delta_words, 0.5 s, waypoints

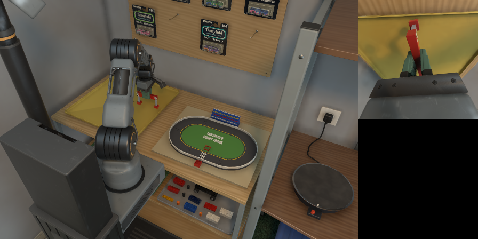R -165 868 1201, 0 100 0, -35 0 -94, 13. Base. Camera 975, 0 65 76, 100 0 0

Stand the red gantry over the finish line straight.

R right 84 up 3 near 106 cw 31 close 5 B500500500
